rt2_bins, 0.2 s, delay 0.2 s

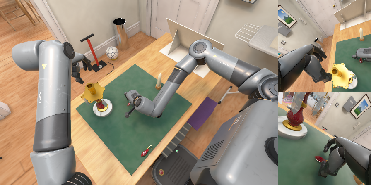R 566 13 40, 18 -5 -98, 93 -31 19, 20, tips 17 20 108, 26 69 109, 6 44 75, -13 40 66. L 673 153 339, 1 0 -100, -58 81 -1, 57, tips 17 -10 123, 27 -83 125, 6 -83 124, -13 -40 67. Camera 240 243 762, 39 -37 -84, -72 -70 -3

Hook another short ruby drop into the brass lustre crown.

0 112 130 146 120 164 176 212 128 128 128 128 128 128 128 128 128 128 128 128 128 128 128 128 128 128 104 128 128 128 128 128 128 128 128 128 128 128 128
